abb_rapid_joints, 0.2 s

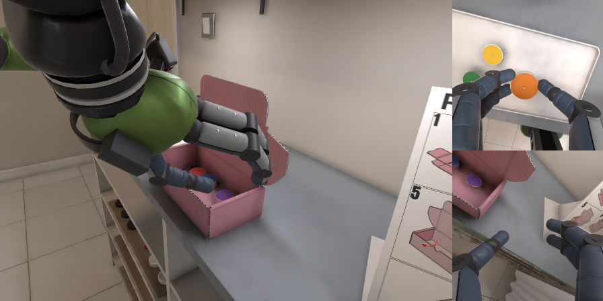R joints 5 -24 137 26 -96 37, 427 -199 173, 75 -5 -66, 44 -71 55, 50, tips 0 -34 145, 12 33 147, -12 33 146. L joints 25 15 88 42 -101 80, 569 356 87, 20 3 -98, 16 -99 0, 30, tips 0 21 145, 12 -24 147, -12 -27 147. Torso joints 747. Base. Camera 277 -385 313, 56 71 -42, 80 -60 5
T_ROB_R: MoveAbsJ [4.6,-24.2,137.2,25.9,-95.8,37.3], vmax, fine, tool0;
T_ROB_R: g_MoveTo 49.9;
T_ROB_R: Set_thumb [0.0,-34.0,145.2];
T_ROB_R: Set_index [11.5,32.9,146.6];
T_ROB_R: Set_middle [-11.5,33.1,146.2];
T_ROB_L: MoveAbsJ [24.5,14.7,88.2,42.3,-100.6,79.5], vmax, fine, tool0;
T_ROB_L: g_MoveTo 30.0;
T_ROB_L: Set_thumb [0.0,21.4,145.1];
T_ROB_L: Set_index [11.5,-24.4,146.6];
T_ROB_L: Set_middle [-11.5,-27.1,146.7];
Set_torso [747.2];
Set_base [0.0,0.0,0.0];

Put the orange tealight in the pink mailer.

T_ROB_R: g_MoveTo 50.1;
T_ROB_R: Set_thumb [0.0,-34.2,145.2];
T_ROB_R: Set_index [11.5,33.0,146.5];
T_ROB_R: Set_middle [-11.5,33.2,146.1];
T_ROB_L: MoveAbsJ [22.8,12.0,92.1,42.6,-99.9,80.8], vmax, fine, tool0;
T_ROB_L: g_MoveTo 15.2;
T_ROB_L: Set_thumb [0.0,13.2,143.1];
T_ROB_L: Set_index [11.5,-16.8,144.9];
T_ROB_L: Set_middle [-11.5,-20.3,145.6];
Set_base [0.0,-0.1,0.0];
